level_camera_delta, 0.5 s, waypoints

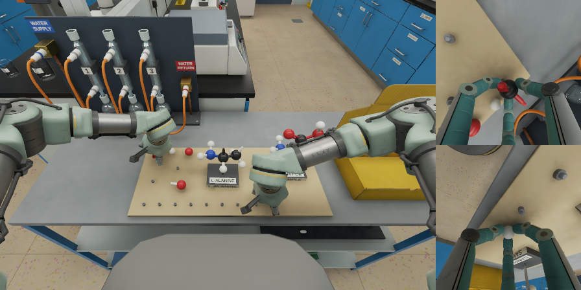R 168 599 301, 23 96 17, -14 -14 98, 17, tips 0 -17 146, 15 8 146, -14 7 147. L -225 585 480, -28 91 32, -94 -33 12, 28, tips 0 22 146, 19 -11 145, -20 -11 145. Base. Head 0 48. Camera 1391, 0 75 66, 100 0 0

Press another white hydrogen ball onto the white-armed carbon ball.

R475419525480512515485t500509496i487494494m515493493 L545437478489544495485t500487494i484510492m516509492 B500500500
